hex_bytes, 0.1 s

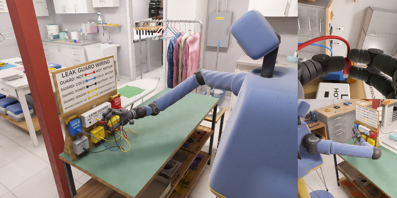R -269 597 1028, -77 -9 -63, 11 -99 0, 3, tips 0 -13 159, 15 11 158, -15 13 161. Base. Camera 843, -1 40 91, 100 2 0

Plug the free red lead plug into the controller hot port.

77579982B800800800FFF800800800800800800800800800800800800
